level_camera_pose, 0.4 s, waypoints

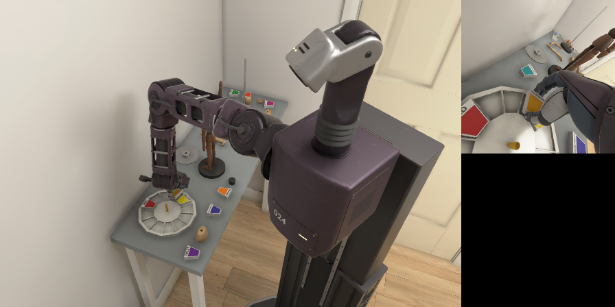R -190 996 856, -10 99 3, 34 0 94, 37, tips 13 13 104, 20 63 105, 6 63 105, -8 36 47, -18 35 43. Base. Camera 1042, 0 69 72, 100 0 0
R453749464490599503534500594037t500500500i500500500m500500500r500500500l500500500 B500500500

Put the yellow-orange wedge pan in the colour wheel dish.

R453749464490599503534500594022t501518496i499490498m500491497r500499501
